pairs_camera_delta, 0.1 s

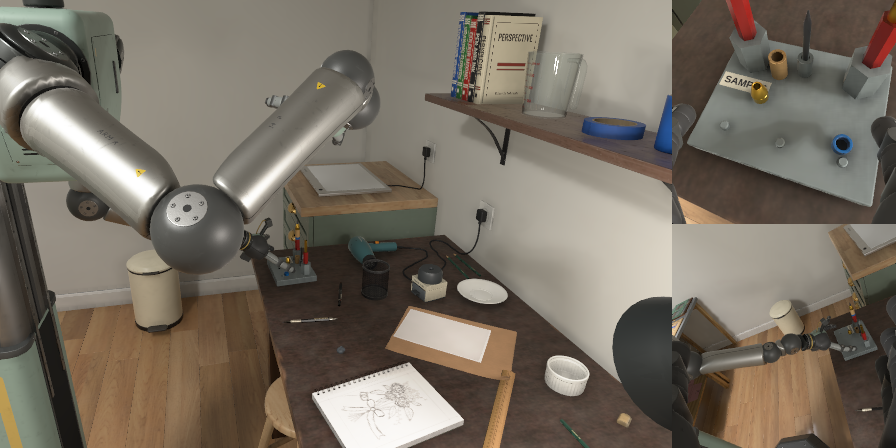R -55 -209 936, -35 -12 93, 88 29 37, 126, tips 0 -75 145, 23 74 147, 0 74 147, -23 74 147. L -181 109 1551, 60 38 71, 56 44 -70, 121, tips 0 71 145, 23 -102 130, 0 -68 147, -23 -102 130. Base. Camera 1520, 3 -92 -38

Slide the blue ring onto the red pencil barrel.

R: position x=+0 y=+0 z=+0 | L: position x=+3 y=+4 z=-4 rotation rx=-5.8 ry=-4.9 rz=+2.3 grip=-17 thumb thumb_x=+0 thumb_y=-10 thumb_z=+0 index index_x=+0 index_y=-1 index_z=-1 middle middle_x=+0 middle_y=+10 middle_z=+0 ring ring_x=+0 ring_y=-1 ring_z=+0 | base forward=+0 left=+0 turn_left=+0.0
